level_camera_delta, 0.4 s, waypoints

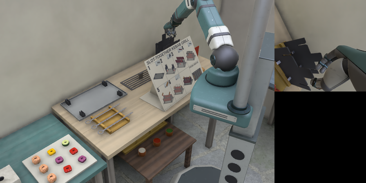R 220 845 1823, 36 86 36, -72 1 69, 24, tips 15 27 124, 21 66 125, 4 67 126. Base. Camera 1042, -1 59 81, 100 2 0

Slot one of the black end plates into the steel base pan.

R500533499501500500499t500500500i500500500m500500500 B500500500
